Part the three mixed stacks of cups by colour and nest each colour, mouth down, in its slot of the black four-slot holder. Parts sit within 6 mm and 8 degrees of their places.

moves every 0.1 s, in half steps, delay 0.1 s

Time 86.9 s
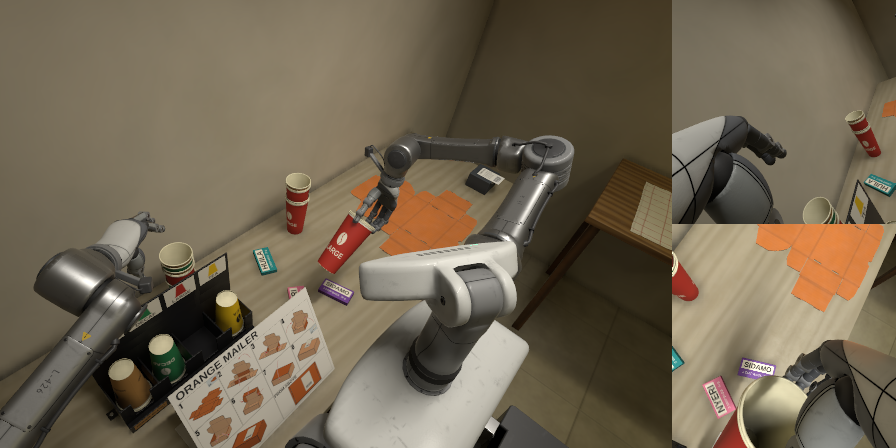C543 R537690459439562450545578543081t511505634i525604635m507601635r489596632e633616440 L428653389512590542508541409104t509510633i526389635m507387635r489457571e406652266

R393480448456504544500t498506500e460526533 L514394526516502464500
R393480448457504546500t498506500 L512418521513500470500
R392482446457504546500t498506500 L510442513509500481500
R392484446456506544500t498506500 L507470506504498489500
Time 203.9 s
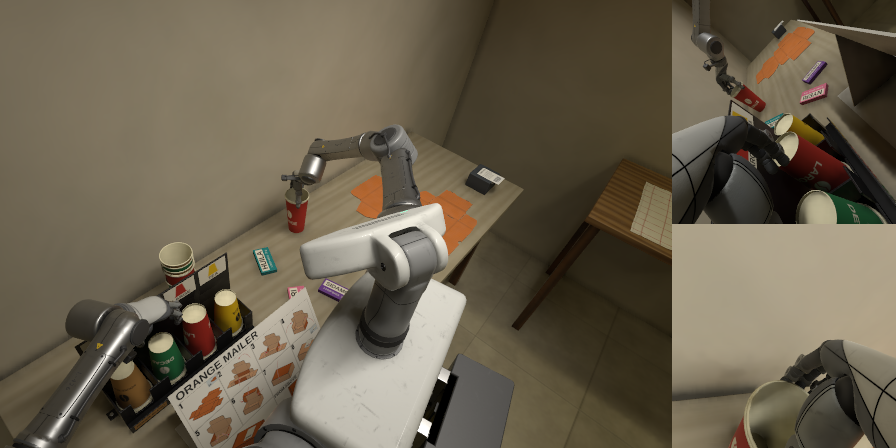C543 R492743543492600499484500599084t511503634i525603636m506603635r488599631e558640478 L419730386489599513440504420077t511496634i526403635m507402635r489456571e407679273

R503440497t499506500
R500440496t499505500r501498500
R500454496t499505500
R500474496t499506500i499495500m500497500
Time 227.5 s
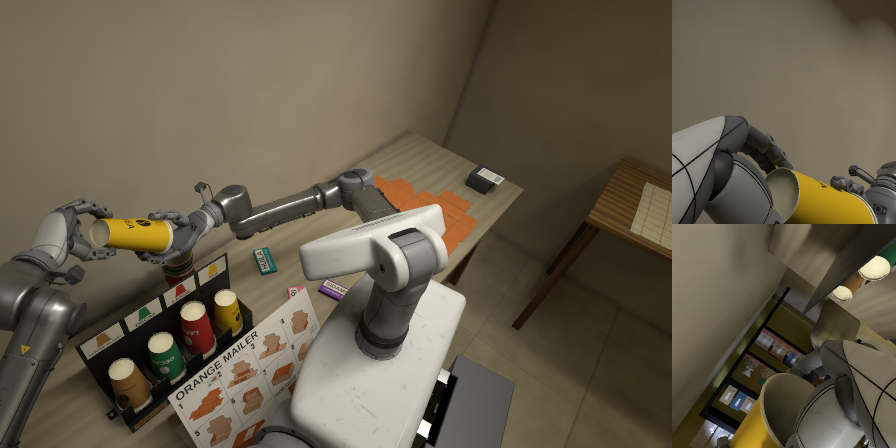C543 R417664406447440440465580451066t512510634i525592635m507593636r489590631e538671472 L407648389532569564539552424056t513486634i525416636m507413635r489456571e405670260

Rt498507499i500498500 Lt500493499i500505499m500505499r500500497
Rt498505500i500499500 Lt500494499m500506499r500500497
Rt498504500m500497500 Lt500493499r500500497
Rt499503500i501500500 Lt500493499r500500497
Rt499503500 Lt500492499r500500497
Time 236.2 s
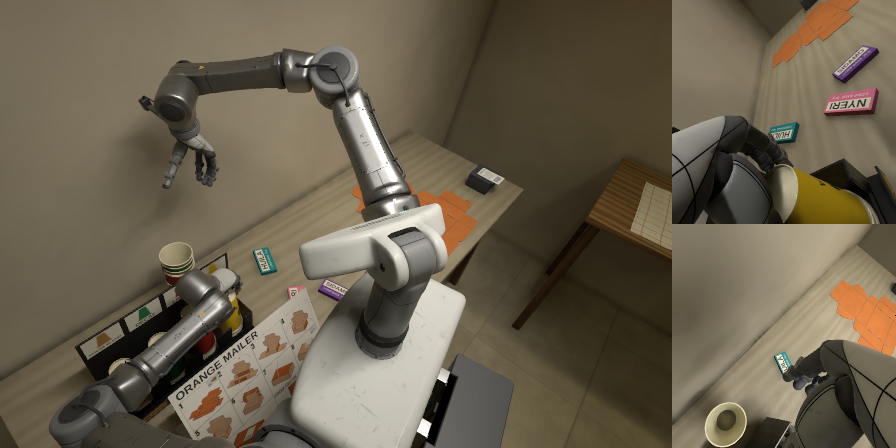C543 R425661451471590467548543576103t509490633i525612635m506612636r489613632e513586452 L451749427489599511458505410058t512488634i526414636m507413636r489455562e421690315

L501496497i500499500m500499500
L501490497t500502500i500498500m500497500
L501478497t499505500i500493500m500494500r500501502
L503464497t499508500i499490500m500491500r500501505
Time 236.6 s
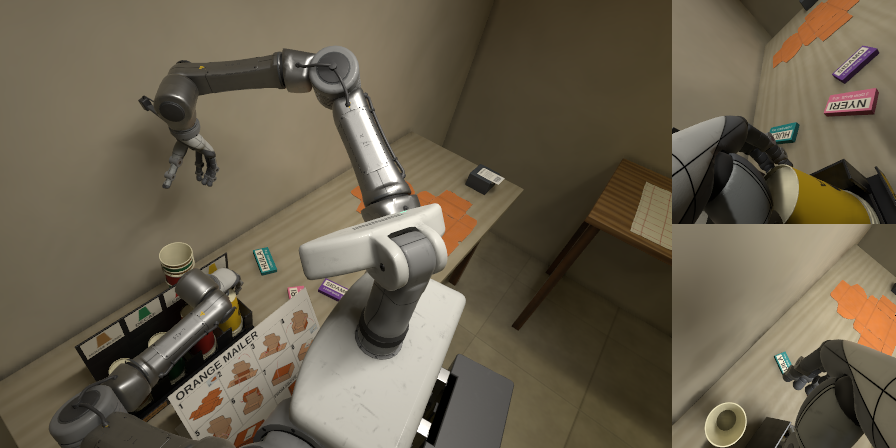C543 R425661451471590467548543576103t509490633i525612635m506612636r489613632e513586452 L451748427489599511458506410063t512490634i526412636m507410636r489455562e420689315

L505446496t499505500r500501506
L507430492t500502500r500501506
L512414488r500501504
L515404484t500499500r500500503
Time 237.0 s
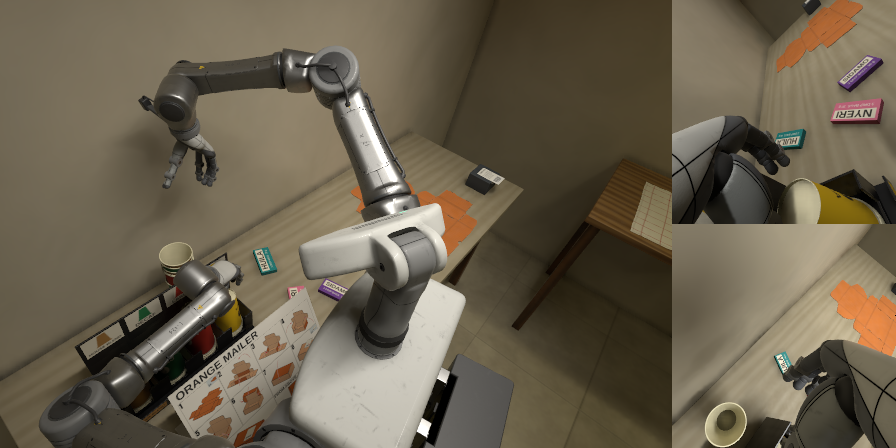C543 R425661451471590467548543576103t509490633i525612635m506612636r489613632e513586452 L452736426489599512458506410077t511496634i525403636m507403636r490456569e417683315

L517390484
L515382480501498497500
L503380472504494494500
L485384463505490491500e467442467
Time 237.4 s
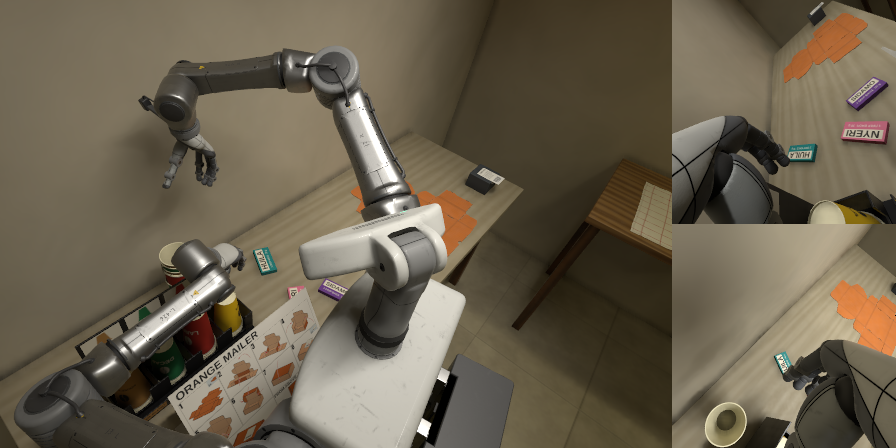C543 R425661451471590467548543576103t509490633i525612635m506612636r489613632e513586452 L455716423489599512458507409077t511496634i525403636m507403636r489456571e413674315

L463390453509486487500e465452443
L443396447513480481500e466466421
R498508495504500498500 L431402441514476478500
R492520493509500496500 L426402439516476477500
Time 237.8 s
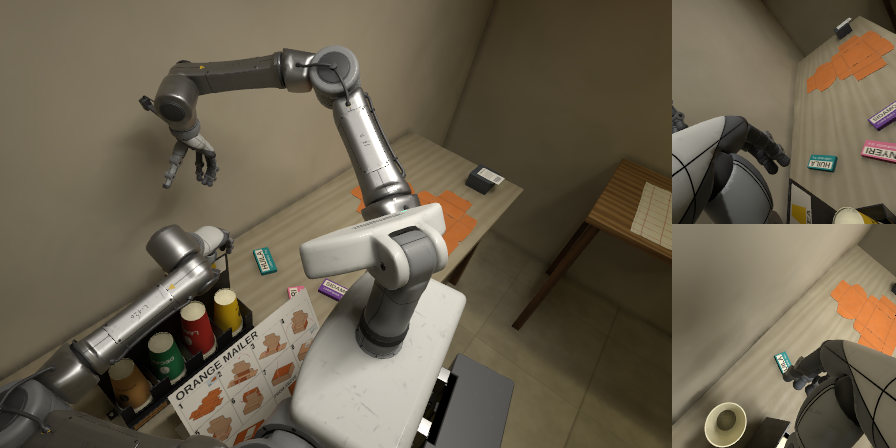C543 R425662451471590467548543577103t509490633i525612635m506612636r489613632e512586452 L446691414498598519471518406077t511496634i525403636m507403636r489456571e404664299

R482544490517498494500 L425402437516476477500
R473566488526496490500 L425404437515474475500
R465588485531498486500 L426404439515474475500
R457602482534498482500e387562446 L426406439516474477500
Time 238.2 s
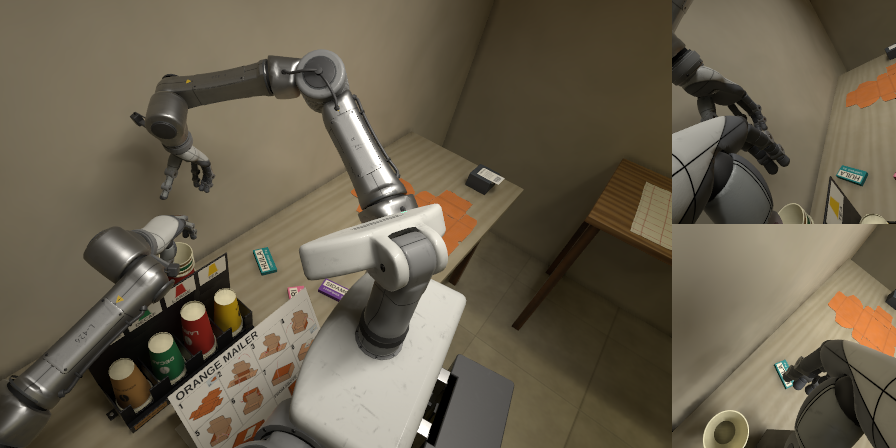C543 R422670451476594477549532581103t509490633i525612635m506612636r489613632e504588448 L433673403508595530490530405077t511496634i525403636m507403636r489456571e401660284

R454610481532500483500e389582445 L426406439516474477500
R459612483526502486500e398592445 L429406440516476477500
R474602490519502489500e421584452 L431406439516476477500
R486586493515500493500 L434404442516474477500
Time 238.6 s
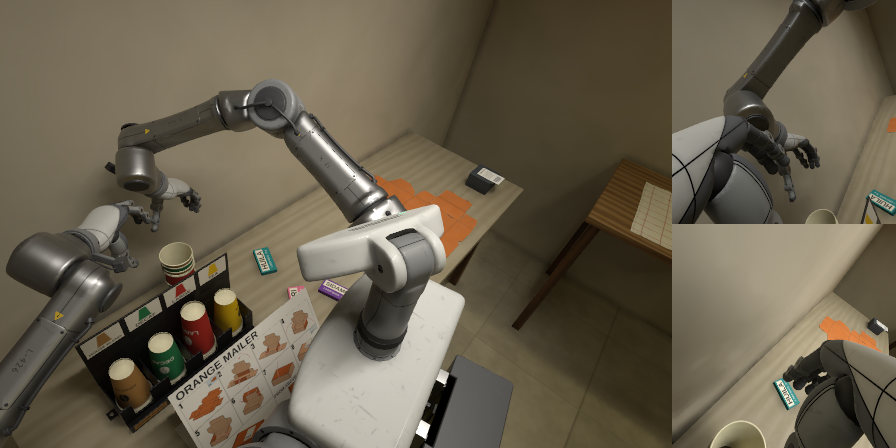C543 R413693448489599498551508586103t509490633i525612635m506612636r489613632e483602437 L417653392518589543513541410077t511496634i525403636m507403636r489456571e401655267

R497560497 L441412448513476481500
R504538498504500498500e482542495 L449422455512480483500
R505516502e492528502 L464444468509486487500
L476466480506490493500
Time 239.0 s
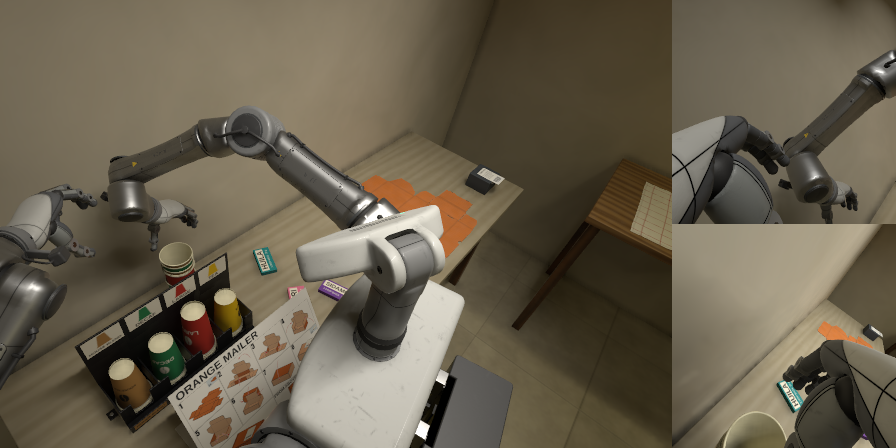C543 R411708448493600504551500586103t509490633i525612635m506612636r489613632e475613433 L402633380522580556536547419077t511496634i525403636m507403636r489456571e403648253

L490484492503496497500
hold
hold
hold
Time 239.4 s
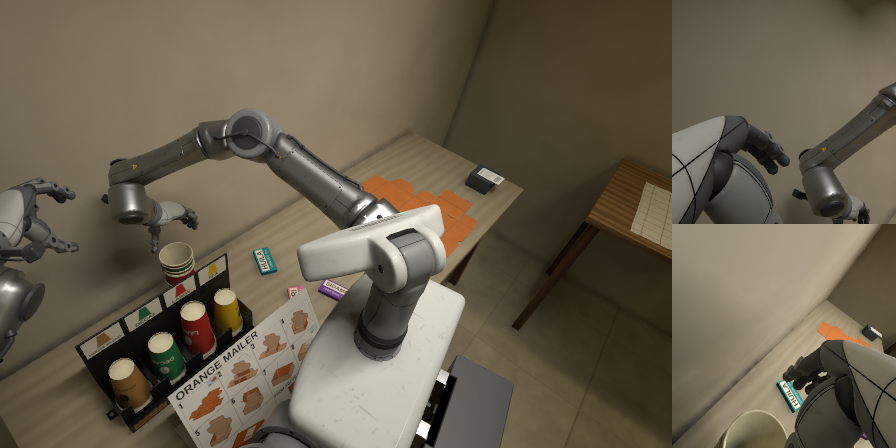C543 R411708448493600504551500586103t509490633i525612635m506612636r489613632e475613433 L400630378523578558539547421077t511496634i525403636m507403636r489456571e403648252

hold
hold
R505500502 L506500504
R506500504 L507500506
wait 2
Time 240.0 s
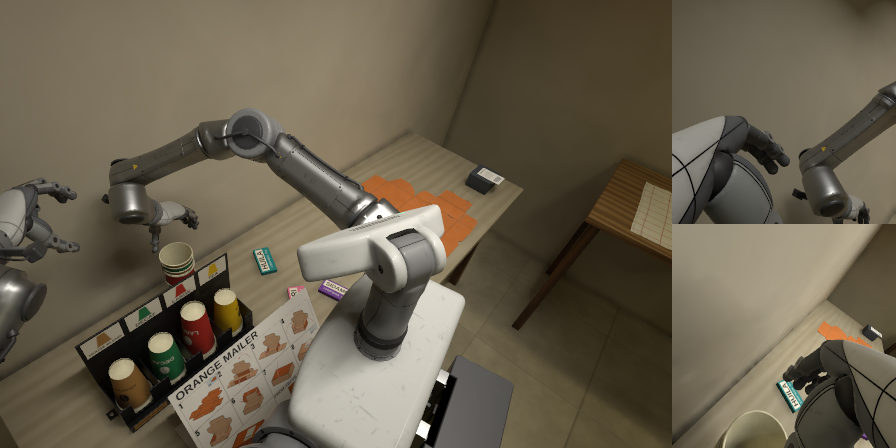C543 R411708448493600504551500586103t509490633i525612635m506612636r489613632e475613434 L400630379523578558539547421077t511496634i525403636m507403636r489456571e403648253

hold
hold
R502508499
R502520499
R501536497
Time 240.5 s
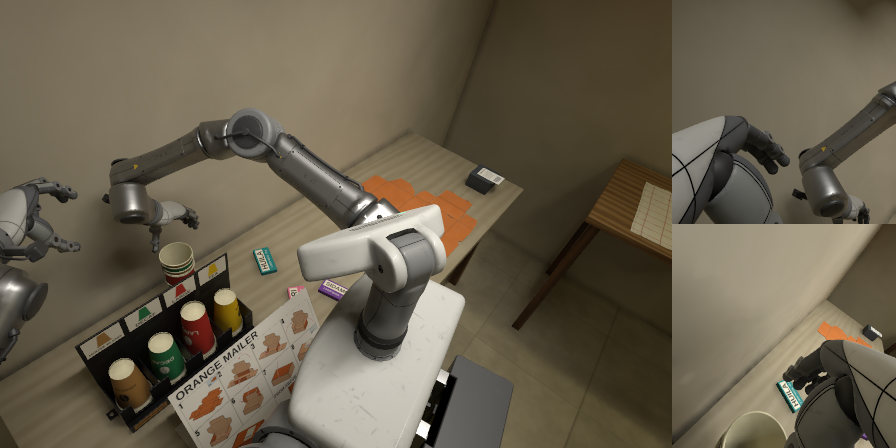C543 R411709448493600504551500586103t509490633i525612635m506612636r489613632e475614433 L400630379523578558539547421077t511496634i525403636m507403636r489456571e403648253

R501546497
R502548499
R504544498
R504536498
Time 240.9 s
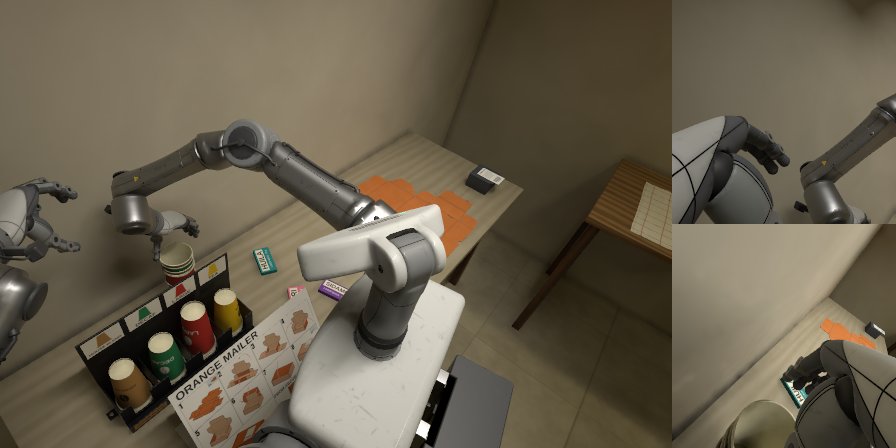C543 R410719448493600504551500586103t509490633i525612635m506612636r489613632e472621433 L400630379523578558539547421077t511496634i525403636m507403636r489456571e403648253

R504532500
R504524500501500502500
R504516500
hold
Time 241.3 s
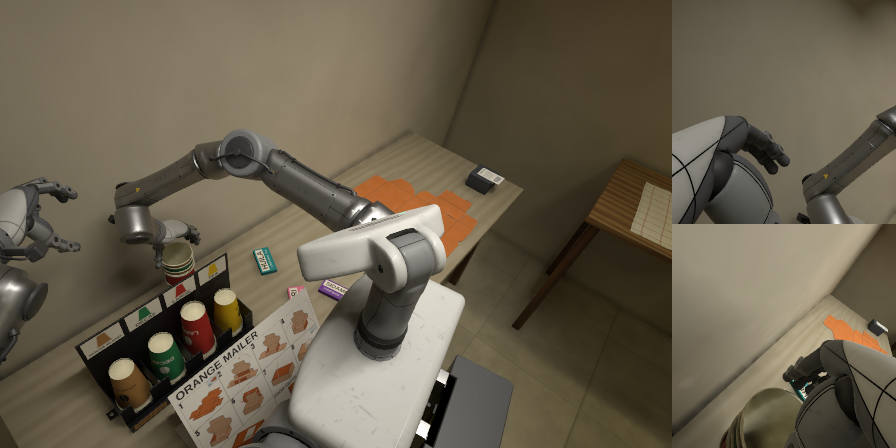C543 R411725448493600505551500586103t509490633i525612635m506612636r489613632e471625432 L400630379523578558539547421077t511496634i525403636m507403636r489456571e403648253

R503502501
hold
hold
R504500500t501504501i500498501m500499500r500499500
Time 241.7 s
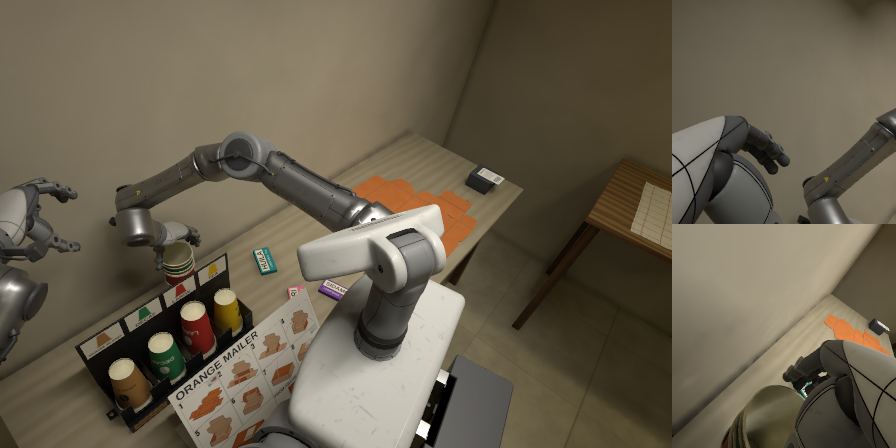C543 R410726448492600505551500586103t509490633i525612635m506612636r489613632e471626432 L400630379523578558539547421077t511496634i525403636m507403636r489456571e403648253

R504504500t501508501i500494501m500495500r500495500
R504504500t502510501i500491501m500492500r500492500
R502502499t502510500i500493499m500490500r500490500
Rt500499500i501504499m500496500r500496500
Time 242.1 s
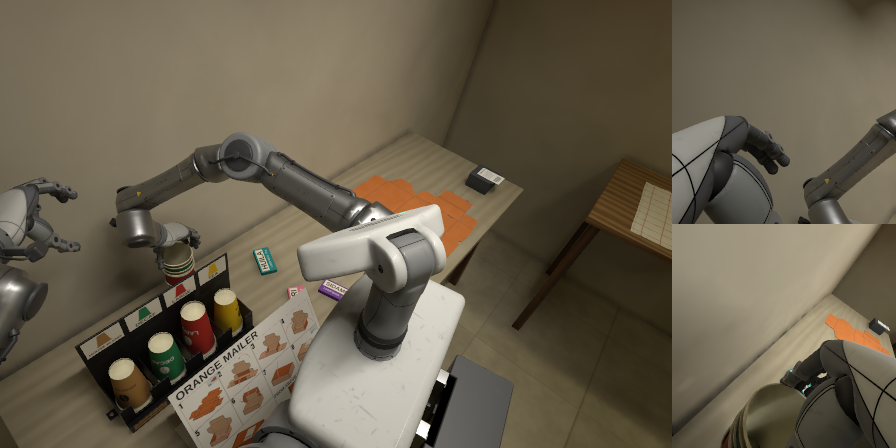C543 R411727448492600505551500586088t510499634i524603637m506604636r489604632e471626432 L400630379523578558539547421077t511496634i525403636m507403636r489456571e403648253

R504500500t499502501i500506499m500503500r500501500
Rt499505501i500504500m500503500
Rt500509500i500497500m500499499r500498500
Rt500507500m500497500
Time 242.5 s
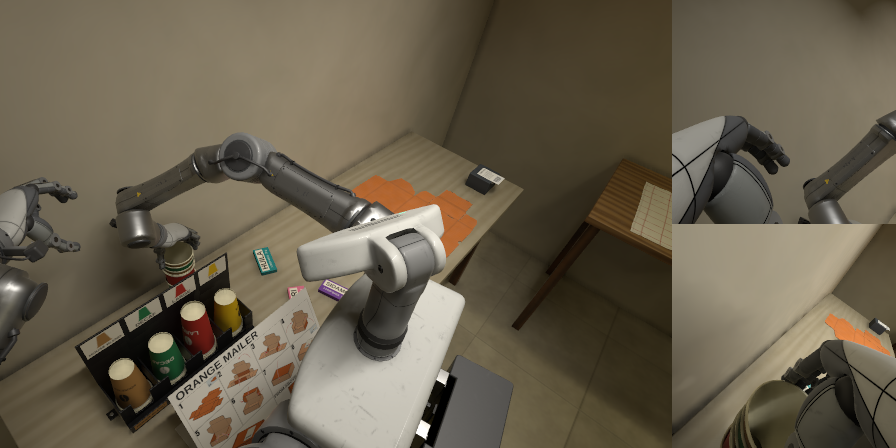C543 R411727447492600505551500586087t511503635i525607636m506605635r489604632e471627432 L400630379523578558539547421077t511496634i525403636m507403636r489456571e403648253

Rt500504500
Rt500505500i500497500m500497500r500498500
R503498501t499505500
Rt499505500m500497500
